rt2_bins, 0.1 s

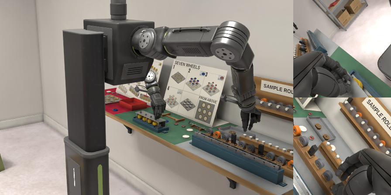R 401 -379 151, 0 0 -100, 96 29 0, 16, tips 12 25 104, 20 54 105, 5 54 106, -8 33 55, -18 33 50. L 347 131 69, 1 -1 -100, 19 98 -1, 2, tips 12 -32 105, 20 -49 106, 5 -44 105, -8 -35 49, -18 -34 45. Base. Camera -706 -1219 640, 57 78 -27, 81 -59 1

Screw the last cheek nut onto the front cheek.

0 128 128 128 128 128 128 203 128 128 128 128 128 128 128 128 128 128 128 128 128 128 128 128 128 128 128 128 94 255 128 128 128 128 128 128 128 128 128 128 128 128 128 128 128 128 128 128
